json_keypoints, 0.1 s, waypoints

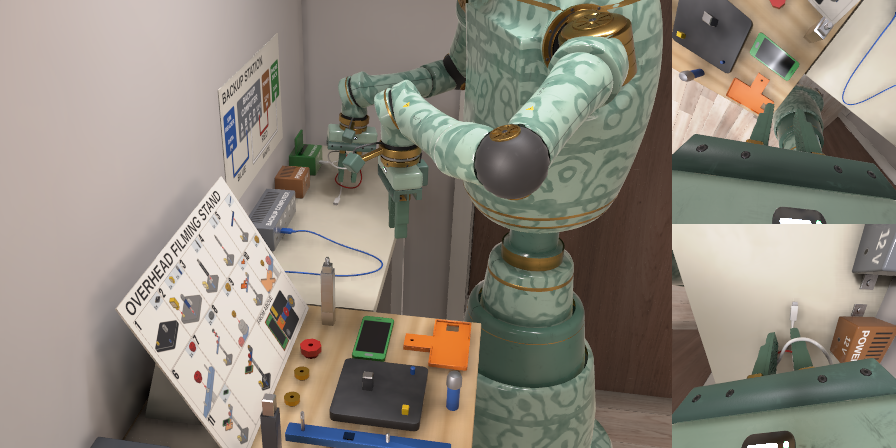R 319 -350 62, 12 -1 -99, 99 -11 12, 19. L 338 177 207, 0 0 -100, 0 -100 0, 28. Base. Camera 656 1329 846, -16 -87 -47, -98 19 -1
{"right": {"points": [305.1, -348.6, 181.2, 299.6, -347.6, 59.7, 338.2, -351.9, 64.2]}, "left": {"points": [337.5, 177.2, 327.1, 337.8, 152.5, 207.2, 337.7, 200.9, 207.0]}, "base": [0.0, 0.0, 0.000]}

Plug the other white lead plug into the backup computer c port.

{"right": {"points": [310.5, -347.3, 179.6, 305.9, -347.1, 58.1, 344.7, -345.6, 63.0]}, "left": {"points": [338.1, 176.6, 327.1, 338.0, 152.4, 207.1, 338.0, 200.7, 207.1]}, "base": [-0.1, 0.1, -0.001]}
